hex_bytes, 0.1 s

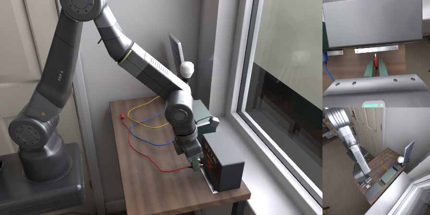R 102 612 668, 25 97 6, 23 0 -97, 13. Camera 1464, 0 51 86, 100 1 0

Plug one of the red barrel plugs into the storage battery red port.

81F807806800800800FF2
